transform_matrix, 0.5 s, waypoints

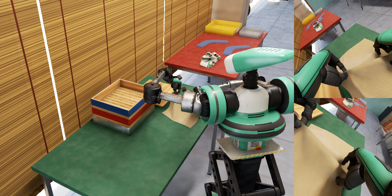R 452 106 37, 9 10 -99, 75 -66 0, 24, tips 15 20 124, 16 74 125, 6 44 74, -10 41 66, -22 39 59. L 560 206 107, -11 -9 -99, -64 77 0, 0, tips 16 -40 123, 17 -53 124, 6 -45 63, -10 -43 56, -22 -42 51. Base. Camera -1071 759 1095, 84 -18 -51, -21 -98 -1
right matrix: 0.653 0.752 0.091 0.452 0.746 -0.659 0.096 0.106 0.132 0.005 -0.991 0.037; gripper: 0.024; thumb: 0.015 0.020 0.124; index: 0.016 0.074 0.125; middle: 0.006 0.044 0.074; ring: -0.010 0.041 0.066; little: -0.022 0.039 0.059
left matrix: -0.760 -0.642 -0.106 0.560 -0.635 0.767 -0.091 0.206 0.139 -0.002 -0.990 0.107; gripper: 0.000; thumb: 0.016 -0.040 0.123; index: 0.017 -0.053 0.124; middle: 0.006 -0.045 0.063; ring: -0.010 -0.043 0.056; little: -0.022 -0.042 0.051
base: 0.000 0.000 0.000

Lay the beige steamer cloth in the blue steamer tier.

right matrix: 0.653 0.752 0.093 0.452 0.746 -0.659 0.097 0.106 0.135 0.006 -0.991 0.031; gripper: 0.008; thumb: 0.016 0.034 0.122; index: 0.017 0.061 0.123; middle: 0.006 0.044 0.071; ring: -0.010 0.041 0.063; little: -0.021 0.039 0.057
left matrix: -0.760 -0.642 -0.106 0.561 -0.635 0.767 -0.091 0.206 0.140 -0.002 -0.990 0.107; thumb: 0.017 -0.057 0.116; index: 0.020 -0.036 0.116; middle: 0.006 -0.044 0.063; ring: -0.010 -0.044 0.055; little: -0.021 -0.042 0.051
base: 0.000 0.000 -0.001
